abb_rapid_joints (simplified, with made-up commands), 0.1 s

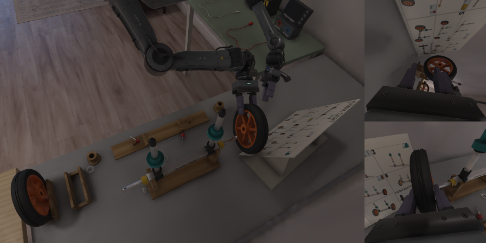R joints 56 -1 -86 76 -31 -99 -60, 571 52 200, 81 -36 -47, -32 -93 16, 44. L joints -3 44 -17 91 -27 18 -57, 515 253 117, 67 -69 -27, 24 -14 96, 44. Torso joints 575. Base. Camera 853 -444 885, -45 30 -84, 49 87 4
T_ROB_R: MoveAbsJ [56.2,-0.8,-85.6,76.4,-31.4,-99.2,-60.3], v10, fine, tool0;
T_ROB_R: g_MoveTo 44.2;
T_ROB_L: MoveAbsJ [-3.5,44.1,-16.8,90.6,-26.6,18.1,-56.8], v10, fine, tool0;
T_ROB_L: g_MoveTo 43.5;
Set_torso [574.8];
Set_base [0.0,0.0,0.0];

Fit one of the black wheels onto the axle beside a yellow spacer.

T_ROB_R: MoveAbsJ [56.5,-2.5,-87.0,72.7,-30.8,-98.9,-59.8], v150, fine, tool0;
T_ROB_R: g_MoveTo 34.2;
T_ROB_L: MoveAbsJ [-3.4,44.1,-16.8,90.5,-26.7,18.1,-56.8], v10, fine, tool0;
Set_base [0.0,-0.2,0.0];
